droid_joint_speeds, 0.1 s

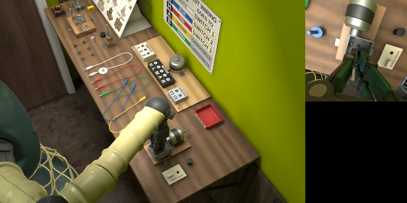R joints 145 47 40 110 -58 -76 32, 670 -287 88, 0 0 -100, 18 -98 0, 7. Torso joints 401. Camera 473 -914 1246, 17 57 -80, 95 -31 -2

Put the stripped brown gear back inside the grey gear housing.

[-0.02, 0.00, -0.02, 0.02, -0.02, 0.04, 0.01, 1.00, 0.000]
